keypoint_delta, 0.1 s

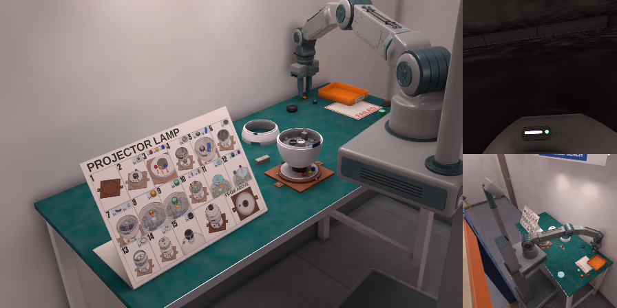R 252 758 1872, 0 100 -1, 79 0 62, 32. Base. Camera 790, -2 48 88, 100 5 0

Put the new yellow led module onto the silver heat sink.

R500511499500501502500500502 B500500500
